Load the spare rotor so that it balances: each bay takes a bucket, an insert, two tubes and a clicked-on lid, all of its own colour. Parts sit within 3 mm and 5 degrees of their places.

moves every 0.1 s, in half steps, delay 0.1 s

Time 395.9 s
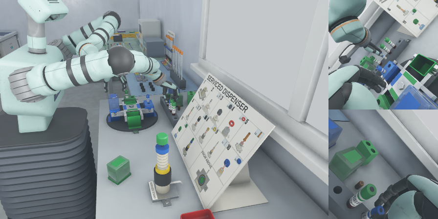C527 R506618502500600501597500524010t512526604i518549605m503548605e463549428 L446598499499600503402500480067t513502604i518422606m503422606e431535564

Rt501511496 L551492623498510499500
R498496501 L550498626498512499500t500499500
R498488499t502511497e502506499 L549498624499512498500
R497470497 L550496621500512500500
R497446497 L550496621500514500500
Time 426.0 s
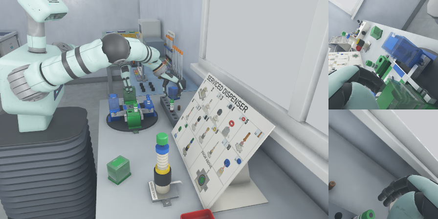C527 R508606494500600500600500492039t512513604i518565605m503565605e461540428 L455608515517598504476500597040t512487605i518435605m503435605e412583598

L499526498t504465488i499522494
L500526500
Lt505463487i500523494
L501510502
L501496502
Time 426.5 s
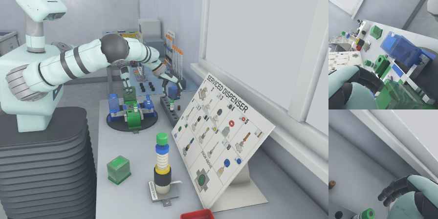C527 R508607494500600500600500492039t512513604i518565605m503565605e461540428 L455609514518598504476500597039t511488604i517436605m502435604e412584598

L500486500m501513497
L498480501
L496480499
L495486497
hold
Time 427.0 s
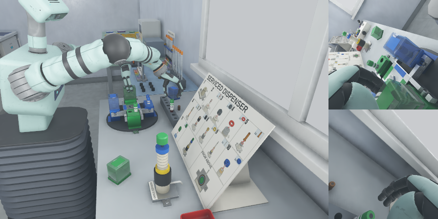C527 R508607494500600500600500492039t512513604i518565605m503565605e461540428 L455606515517598504476500597040t512487604i518435605m503435605e412581598

hold
hold
R498498499
hold
hold
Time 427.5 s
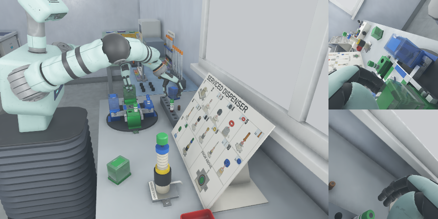C527 R508607495500600500600500492039t512513604i518565605m503565605e461540428 L455606515517598504476500597040t512487604i518435605m503435605e413581598

R497516497t500503500i500497500m500497500 L497506497t503471493i499517496m501510498
R499536496t500508500i500491500m500492500 L497514497t501490499i500506499m500503499
R499532498t500512500i500488500m500488500 L497510497t500501500i500499500m500499500
R499518498t500511500i500488500m500488500 L499500498t500501500
R498508499t500511500i499494500m500489500 L498494499t500501500i500498500m500498500
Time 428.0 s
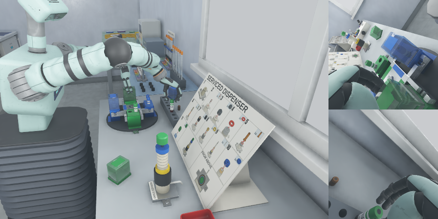C527 R508613494500600500600500492019t512523604i518554606m503555605e462543429 L455608514517598504476500597044t512490604i518434605m503434605e412583598

Rt500503500i499494500m500495500 L498486499t500501500i500498500m500497500e505502497
Rt500499499i500497499m500500499 L502462501500496500500t500505499i500494500m500494500
Rt501504498i500495498m500499498 L511442510501488502500t500510499i500489500m500489500
R499492498t501510497i500493498m500498499 L533448541499470502500t501513500i500485500m500485500
R497482497t501508498i500496499 L555466575497450505500
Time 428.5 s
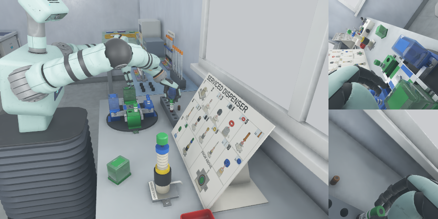C527 R508613494500600500600500492013t512525604i518550605m503551605e462543429 L459599519515599506465500594063t512499604i518423605m503423605e412576599

R498458499t501505499i500497499m500499500 L558482596497434505500i500495500m501495500
R496432499500504500500t501506498i499495498m500498499 L556492603497424505500
R486402493500518500500t501507498 L560496596495420505500
R472386487500536500500 L571498581495420503500
R440396475500556500500t501509498i500494498m500498499 L586502560496420501500
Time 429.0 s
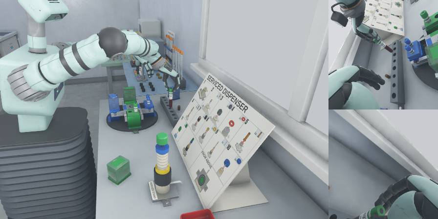C527 R505593493500600500598500478012t513526604i518550605m503550605e457531429 L477597545504600508413500549074t513504604i518418605m504417605e405569604

R411420461500570500500t501510497i500493498m500497499 L598504541496420501500
R395446453498578501500t501511496i500492497 L606512526494420500500
R388468451498580501500 L608524517495420497500
R382486451499580502500t501512496i499491497m501495498 L603546521495424497500
R382500451499578502500t501512497e491488498 L589566524497430497500
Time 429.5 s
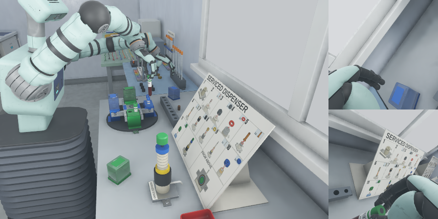C527 R477580482501600501560500420011t513527603i518550605m503550605e446516431 L505603553498600501403498477074t513504604i518418605m504417605e422570591

R400522458499566502500 L554572517499448496500
R427544467499550502500 L520562507499468496500
R458556482499532502500 L504538501501484496500
R484554494499516502500 L499512498
R495534497499506502500
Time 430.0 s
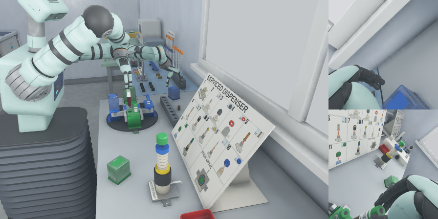C527 R461592475500600500525500403011t512526604i518550605m504550605e451522430 L513617556500600500413500451074t513504604i518418605m504417605e428575584

hold
hold
hold
hold
R501500498
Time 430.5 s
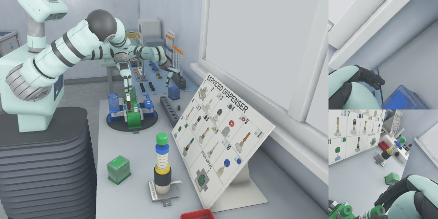C527 R461593475500600500524500403011t512526604i518550605m504550605e452523430 L513617556500600500413500451074t513504604i518418605m504417605e428575584

R504504499
R501510498 L498496499
R499518498
R498530499
R498540499
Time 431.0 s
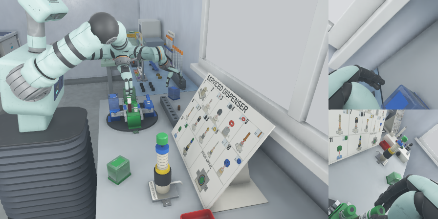C527 R462598475500600500524500403011t512526604i518550605m504550605e454526431 L513617556500600500413500451074t513504604i518418605m504417605e428575584

R498548499
R498550499
R498540499
R498524499
R497510497
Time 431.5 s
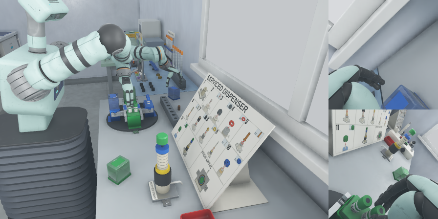C527 R462610475500600500524500403011t512526604i518550605m504550605e458534433 L513617556500600500413500451074t513504604i518418605m504417605e428575584

hold
hold
hold
Rt501509497i500494498m500496498 L499518498t500496500i500503500m500503500
Rt500503499i500498499m500499499 L499536498t500490500i500509500m500509500
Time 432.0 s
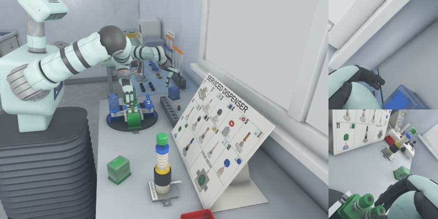C527 R462610475500600500524500403011t512526604i518550605m504550605e458535433 L513618556500600500413500451073t513504604i518418605m504418605e428576584

R498496499t500499500i500501500m500501500 L498532499t500487500i500512500m500512500
R498494499499500498500t500499500i500502500m500502500 L498518499t500487500i500512500m500512500
R498492499t500498500i500502500m500502500 L498508499t500487500i500512500m500512500
R497486497500502500500t500498500i500502500m500503500 Lt500498500i500501500m500502500
R497466490500504500500t500495500i500507500m500506500 Lt500491499i500505499m500502499
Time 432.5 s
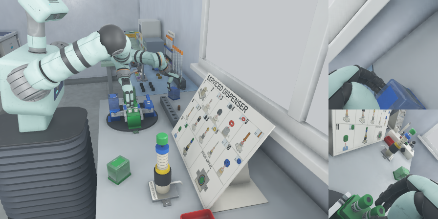C527 R462609475500600500523500403017t512524604i518552605m504552605e457533433 L513624556500600500413500451043t513489604i518433605m504433605e427579583

R498450478500506500500t500489500i500512500m500512500 Lt501477496i500513498m500505499
R501456440500516500500t500485500i500516500m500516500 L498492499t503465489i499522495m500511497
R501472402500526500500t500482500i500518500m500518500e494488406 L497482497t503466489i499523495m500512497
R501486380500532500500t500481500i499519500m500519500e491500389 L497458495t504465488i499525494m500515497
R501494371500538500500t501481499i499519499m500519500e483506387 L496432491500502500500
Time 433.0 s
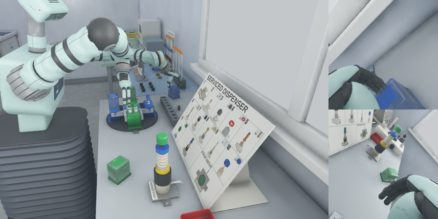C527 R462600457500600500506500400058t512504605i518575606m504574605e454528413 L513620556500600500413500451040t513485604i517433605m504433605e427577584

R501498371498542501500m500515500e472506387 L488406476500508500500
R499498372498544501500i500507499e463512392 L475390461500510500500
R499498372498544501500 L458396436500512500500
R499500372498544501500t500499500 L448414414500514500500
R500508374498544501500 L441436400501516502500
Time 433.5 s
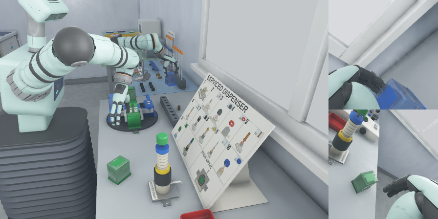C527 R463600422500600501466501406081t513491603i518588605m504589605e442531382 L505595543501600500408501460040t513486605i517434605m504434605e428564583

R500518376498542501500 L436456391501516502500
R502540388498536501500 L433474385499514502500
R500558407498530499500 L430486384499514502500
R499562440496522499500 L433494387498514501500
R499552473498514499500 L437502395498512501500e526484443
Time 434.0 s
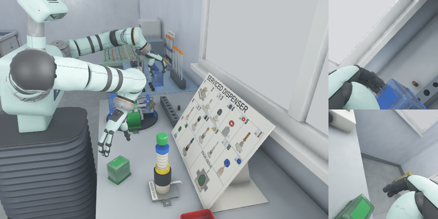C527 R463612395500600501438500421081t513490603i518588605m504589605e431540367 L487589512501600500404501473040t513486605i517434605m504434605e433555573

R498528494498508499500 L451514422501508502500t502465488i500523494m500512497e523498453
R498508501 L467522453501506502500
R496498501500500500500 L482516478
hold
L496498501498500501500
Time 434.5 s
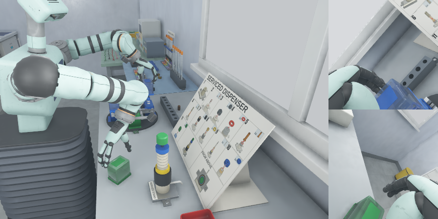C527 R463617394500600500436500423081t513490603i518588605m504589605e432541366 L480593499500600501403500477040t513486605i518434605m504433605e437555566

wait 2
Lt503466488
R499496502 L499496502
L497496505
R497496503
R497496503
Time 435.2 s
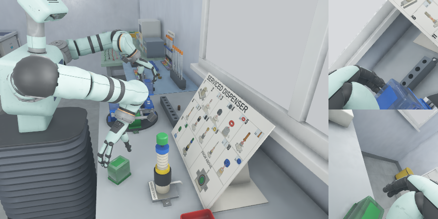C527 R463617394500600500436500423081t513490603i518588605m504589605e432541367 L480593500499600500403500477040t513486604i518434605m504433605e436555567

hold
hold
L498498501
L499502502501500498500
L499514502
L498526501
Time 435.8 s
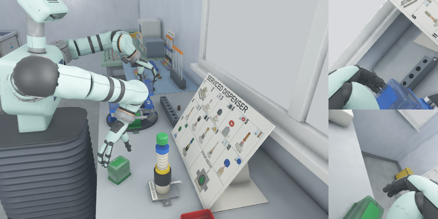C527 R463617394500600500436500423081t513490603i518588605m504589605e432541367 L480594500500600501403501477040t513486604i518434605m504433605e437556567

L496534501
L496538501
L497536503
L497530503
L496524501
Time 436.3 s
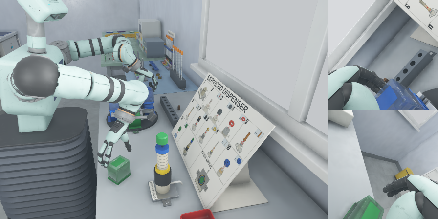C527 R463617394500600500436500423081t513490603i518588605m504589605e432541367 L480605500500600501403501477040t513486604i518434605m504433605e437563567

L498518501
L498518501
L496518501
L497524503t504465488
L499528502i499524494m500513497
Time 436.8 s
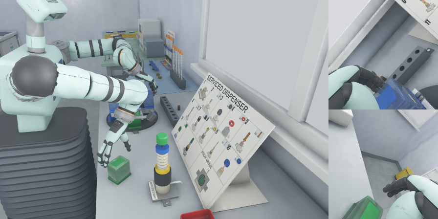C527 R463616394500600500436500423081t513490603i518588605m504589605e432541367 L480608500501600501403502477040t512486604i518434605m504433605e437565567

L499528502
L499524502
L499512502
L499500502
L499488502
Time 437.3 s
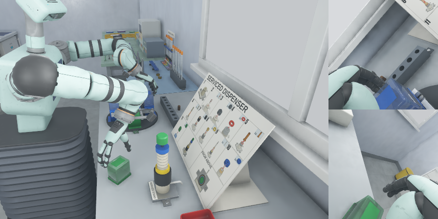C527 R463617394500600500436500423081t513490603i518588605m504589605e432541367 L480608500501600501403501477040t512486604i518434605m504434605e437565567

L496480501
L496480501t503464488
hold
hold
hold
